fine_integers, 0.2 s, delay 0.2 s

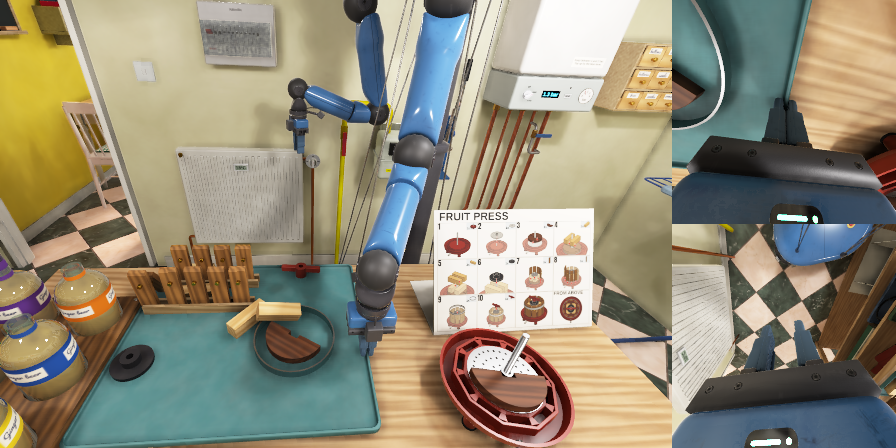R 284 -267 199, 0 0 -100, 0 100 0, 30. L 405 543 22, -1 0 -100, -94 34 1, 6. Base. Camera 674 908 617, -37 -76 -53, -91 41 5
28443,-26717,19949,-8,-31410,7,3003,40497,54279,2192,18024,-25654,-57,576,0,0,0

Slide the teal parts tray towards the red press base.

28446,-26697,19951,-7,-31409,10,3003,40187,54557,2162,18029,-25651,-66,0,5,16,1
